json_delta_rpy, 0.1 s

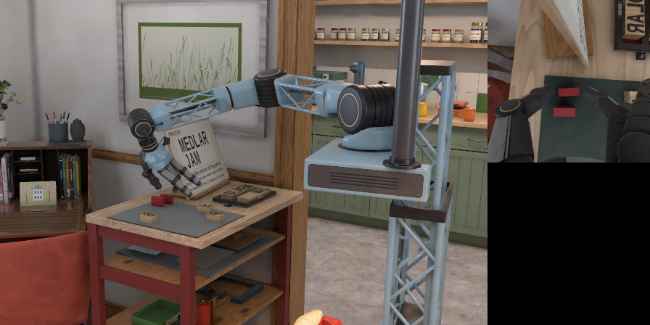R 813 -218 68, -7 -47 -88, -99 16 0, 52, tips 0 -39 176, 30 125 157, 0 37 178, -30 124 157. Base. Camera -228 1670 616, 36 -91 -21, -93 -37 1

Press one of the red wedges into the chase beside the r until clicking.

{"arm": {"position": {"x": 0.0, "y": 0.1, "z": -4.5}, "rotation": {"roll": -0.1, "pitch": 0.2, "yaw": 0.1}}}
